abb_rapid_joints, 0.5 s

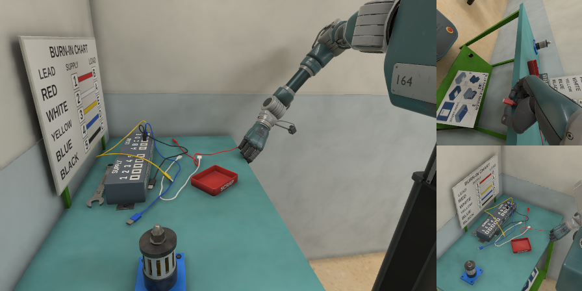R joints 90 111 -143 108 160 -21 -155, 264 -412 797, 44 -16 -88, 36 93 1, 8, tips 17 31 106, 18 63 108, 6 44 76, -10 40 66, -21 39 60. Torso joints 740. Base. Camera 516 368 1194, -17 -91 -39, -98 17 4
MoveAbsJ [89.8,111.0,-142.7,108.1,160.2,-20.8,-155.5], vmax, fine, tool0;
g_MoveTo 7.6;
Set_thumb [17.1,30.7,106.0];
Set_index [18.1,63.0,107.7];
Set_middle [6.3,43.6,75.8];
Set_ring [-9.5,40.0,66.3];
Set_little [-21.1,38.7,59.6];
Set_torso [739.8];
Set_base [0.0,0.0,0.0];

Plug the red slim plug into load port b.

MoveAbsJ [89.7,110.8,-142.7,108.2,160.3,-20.5,-155.3], vmax, fine, tool0;
g_MoveTo 0.6;
Set_thumb [17.1,35.7,106.0];
Set_index [18.0,58.1,107.7];
Set_middle [6.3,43.7,75.1];
Set_ring [-9.6,40.1,66.5];
Set_little [-20.7,38.9,59.3];
Set_base [0.1,0.1,0.0];
